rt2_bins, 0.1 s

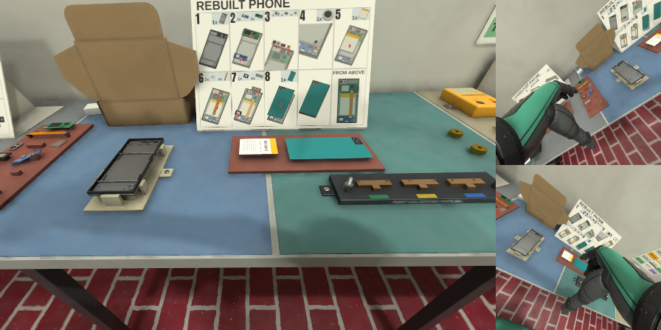R 427 56 332, 0 0 -100, 100 0 0, 72, tips 15 -12 123, 16 105 124, 6 44 79, -10 40 71, -22 39 65. L 394 473 335, 0 0 -100, -100 0 0, 96, tips 15 12 123, 21 -106 124, 4 -106 125, -13 -107 122, -28 -104 102. Base. Head 4 14. Camera 282 7 285, 78 7 -63, 6 -100 -3

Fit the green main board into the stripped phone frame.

0 128 128 128 128 128 128 65 128 128 128 128 127 128 128 129 127 128 129 125 128 128 127 128 128 128 128 128 128 0 128 128 128 128 128 128 128 128 128 128 128 128 128 128 128 128 128 128 128 128
